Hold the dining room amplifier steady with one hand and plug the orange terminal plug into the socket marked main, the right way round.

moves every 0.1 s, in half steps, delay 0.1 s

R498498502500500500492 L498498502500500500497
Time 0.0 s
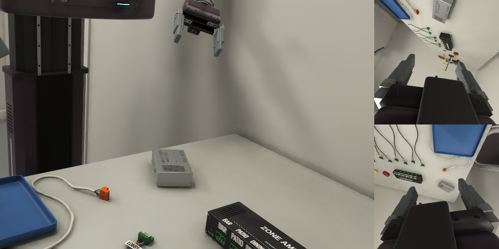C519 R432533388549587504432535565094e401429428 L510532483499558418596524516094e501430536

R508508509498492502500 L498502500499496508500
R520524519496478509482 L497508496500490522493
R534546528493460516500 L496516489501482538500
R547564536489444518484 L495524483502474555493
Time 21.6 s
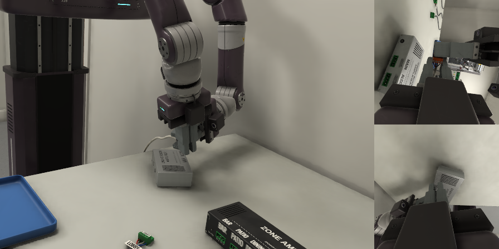C519 R511578434517595525419528448006e462471445 L502577439446524420477404486019e521496500

hold
hold
hold
R500496498 L496498503
R502492489 L495498507
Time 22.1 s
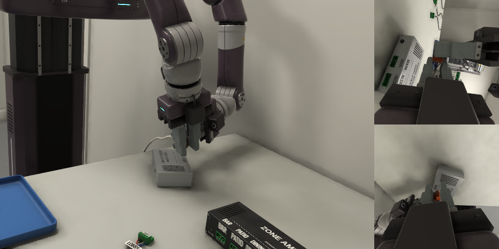C519 R511578434517595525419528448020e462471445 L502577439446525420477404486019e521496500

R505490485500502500500 L496498509499504494500
R505492485500504502500 L498498511497512486500
R500496490499506504500 L503500514493520475500
R495502497499508506500 L508500513491530463500
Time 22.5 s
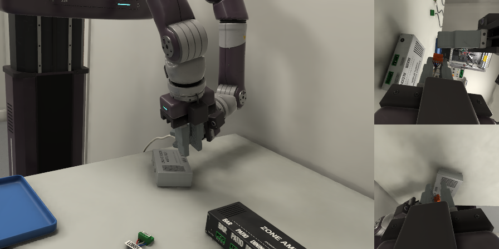C519 R512577431516596525418527450020e462472444 L502577441443527422469405489019e522495501

R494502501499508506500 L512500512488536457500
R492502503499510508500 L513500514486538458500
R490504502499510508500 L515502514486540458500
R492504501499510508500 L517502515486540458500
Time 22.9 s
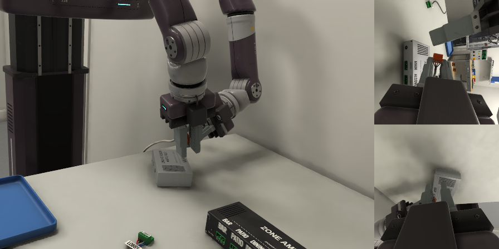C519 R511577431512596523413522456020e463472444 L505577444434539435442419511019e524492501

R492504501499510508507 L519502515487542460500
R490504502497510507500 L519504515487542460500
R490502502497510507515 L519510515489542459500
R492502501499510506500 L519516515489542461500
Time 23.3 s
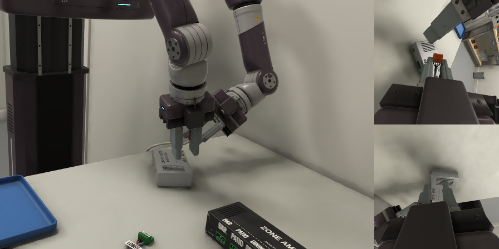C519 R510579431508597521409516462040e463473445 L509578446430553452429442539019e524489501

R492504501499510508515 L521520513491544461500
R492504501498510509500 L524520508491544461500
R492502501497510507514 L525522504489544461500
R490502502497510507500 L527524503489544461500
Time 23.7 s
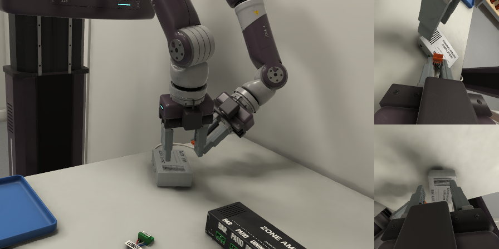C519 R508580431504598520405510469070e464474445 L515583449435569469433467567019e523489499

R490504502498510509515 L525524502489544463500
R492504501498510509500 L524524500489546463500
R492502501497510507507 L522526500492548465500
R492502501497510507500 L522526500494548467500
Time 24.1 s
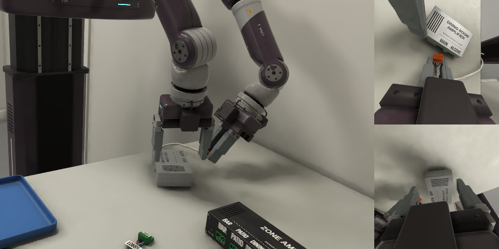C519 R507581431500598518403504477093e465475446 L521589449447583483455490589019e520491496

R492502501499510506500 L520522500495542470500
R494502501499508504500 L516516501496532478500
R494500501498504502500 L509508502497522486500
L502502502
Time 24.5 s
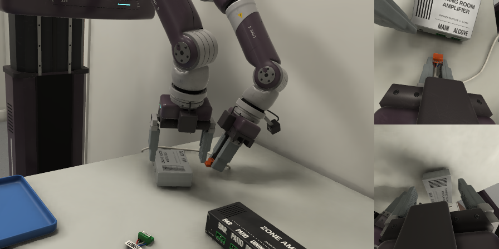C519 R506582431497598517401500483093e465476447 L525594449460591493482499598019e517494493

R498498502
hold
hold
hold
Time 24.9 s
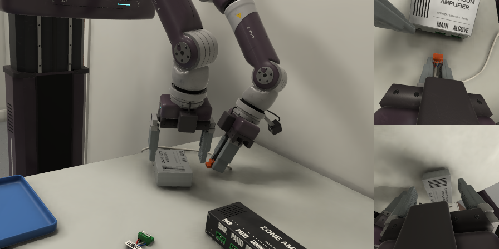C519 R506582431497599517401500483093e465476447 L525594449461592494484500599019e516495493

hold
L496498503
hold
L496496503
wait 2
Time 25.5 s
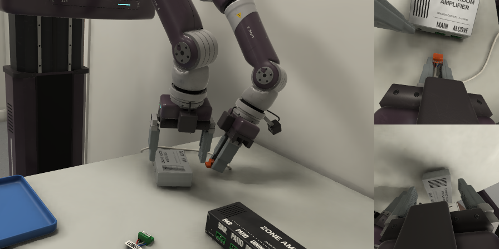C519 R506582431497599517401500483093e465476447 L525594449461592494484500599019e516494493

R496506503 L492502499500500498500
R496514503 L487506498
R497520505 L481508495501502496500
R497526505 L479510494501502496500
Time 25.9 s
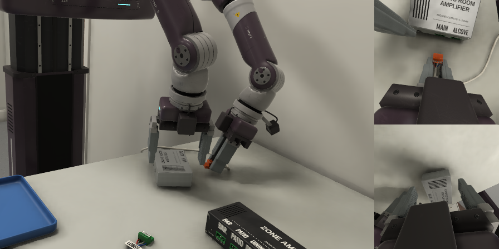C519 R506584432497598517401500483093e465478447 L524595448462592494484500599019e516494492

R497534507 L481506495
R497538507 L485500497500500498500
R497532507 L490496500
R497522507 L492498501
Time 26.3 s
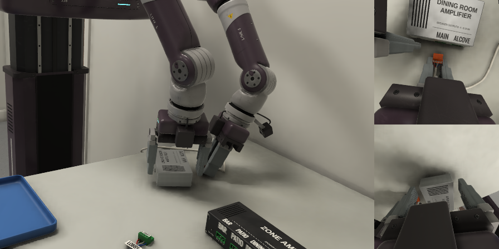C519 R505591433497598517401500483093e465485447 L520597447464593495485500599019e513494491

R497510505
R498502502
hold
R498498500500500500460
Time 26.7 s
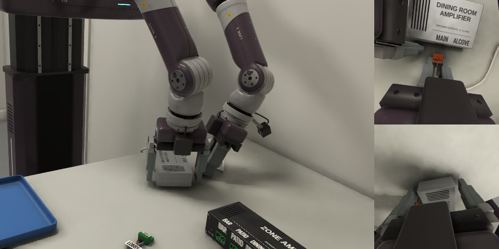C519 R505594433497598517401500483093e465488448 L520597447464593495485500599019e513493490

R498498500500500500460
R498498502500500498460
R498498502500500498490
R498498502500500500490
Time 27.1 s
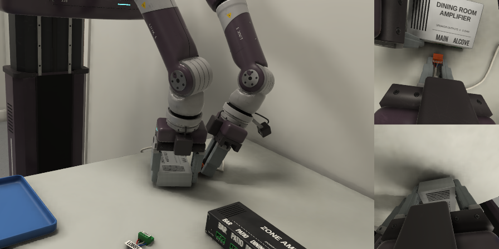C519 R505594433497599517401500483073e465488448 L520597447464593495485500599019e513493490

R498498502500500500490
hold
hold
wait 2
L490496500
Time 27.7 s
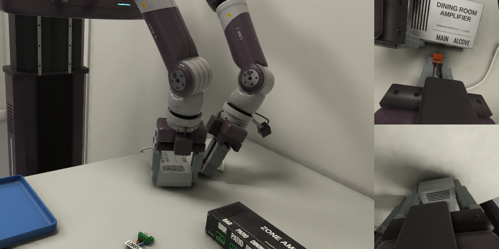C519 R505594433497599517401500483073e465488448 L520597447464593495485500599019e513493490

L482496499
L482496499
L484496499
L486498499
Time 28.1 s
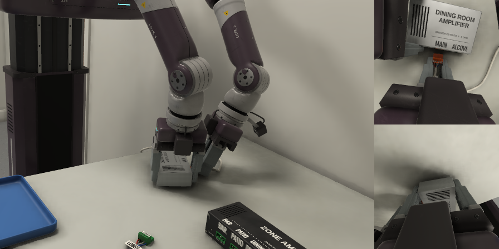C519 R505594433497599517401500483073e465488448 L517596447464593495485500599019e512492489

L488498500
L490498500
L490498500
R500498502500502500500 L490496500
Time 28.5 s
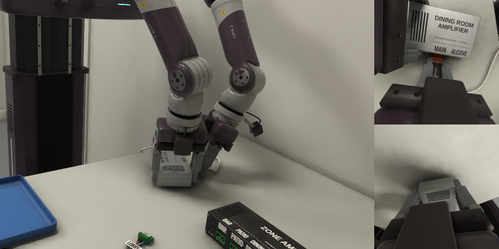C519 R505594433497599517401500483073e465488448 L515597446464593495485500599019e511491489

R502498502500504498500 L487498498
R509498502500506498500 L481498497498500502500
R513500502499510496500 L479498498499500504500
R517500503501512494500 L477500498499500506500
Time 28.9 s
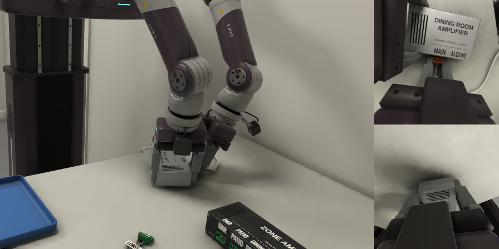C519 R505594433496598517401499483073e465488448 L514596446465594495485500599019e510490488

R519500505501512494500 L477500496
L481500497499500506500
R519500503
R513500502499504496500 L490500500499498504500
R504498501500500498500 L496498501498498502500
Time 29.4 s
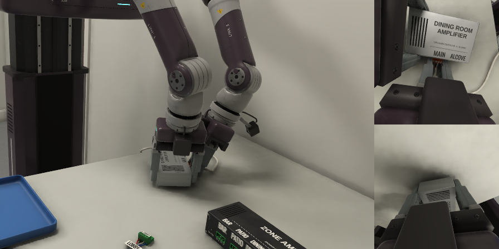C519 R505595433497598518401500485074e465488448 L513596446464593495485500599019e510490488

R500498502498498498500 L502498502500500500500
R496498501498496500500 L507496503
R494498501
hold
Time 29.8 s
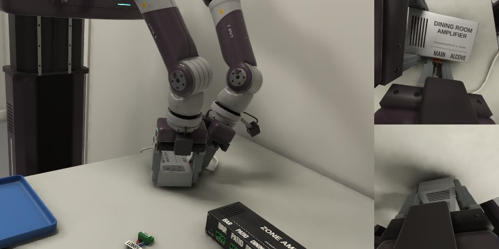C519 R506595433497599517401500483073e465488448 L513596446464593495485500599019e510490488

hold
R492498501500498502513 L505498503500500498510
L505498503500500498508
hold
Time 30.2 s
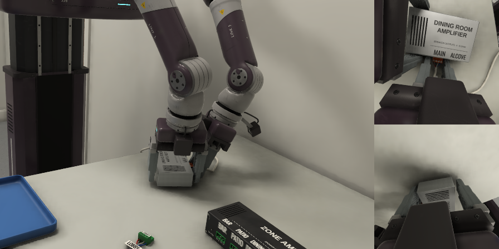C519 R505595433497598517401500483086e465488448 L514596446464593494484500599029e510490488

hold
R498492500 L498492502
R498484498 L500484502
R499472496500500500504 L507472505500500500504
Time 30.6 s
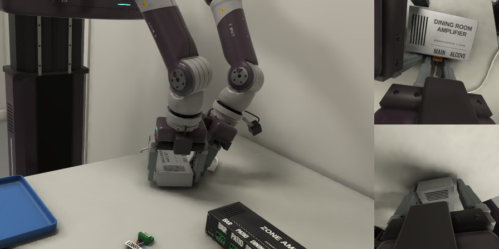C519 R505594433497598517402500483086e465487448 L514595446464593494485500599027e510490488

R499458494 L514456508
R499446494500500500503 L519446513500500500505
R499440492 L521438516
R499440492 L522440520500500500504
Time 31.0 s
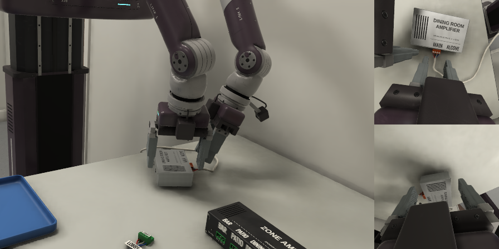C519 R505584431497599517402500483094e465479447 L518586448465593494484501599036e512481489

R501446492 L518446521
R501462494 L513460516502502502500
R498482498
hold
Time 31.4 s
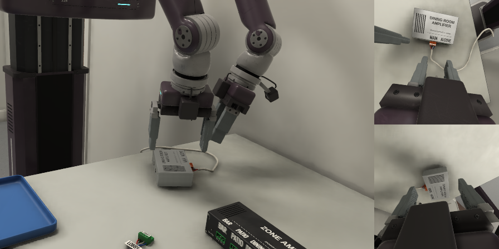C519 R506575430497599517402500483094e464470446 L522576451464593494485500599040e515471492

L496498501500500500500
hold
R498498502 L498498502
hold
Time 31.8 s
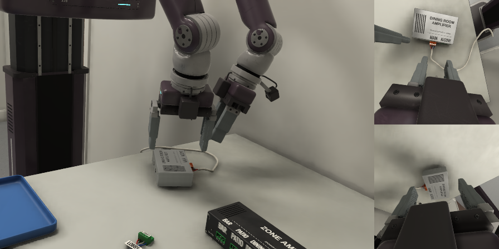C519 R505575430497598517402500483094e464470446 L521576451464593494485500599040e515470492

hold
L500500500
hold
hold
hold
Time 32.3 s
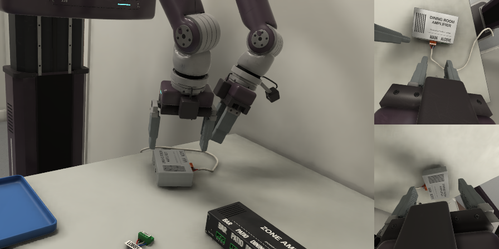C519 R505575430497598517402500483094e464470446 L522577451464593495485500599040e515471492

hold
hold
hold
hold
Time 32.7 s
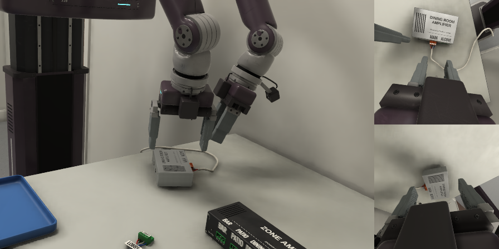C519 R505575430497598517402500483094e464470446 L522577451464593494485500599040e515471492

hold
hold
